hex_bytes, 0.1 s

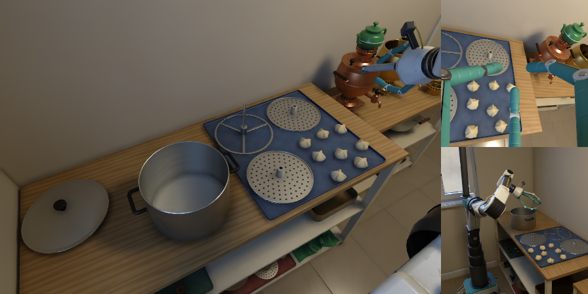R 397 394 640, -4 56 83, 100 4 2, 39, tips 0 -26 200, 22 13 200, -22 13 200. Base. Camera 799, -3 72 69, 100 4 0

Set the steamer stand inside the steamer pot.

8047D97E97FA8067FDC5B80080080080080080080080080081984C7FF
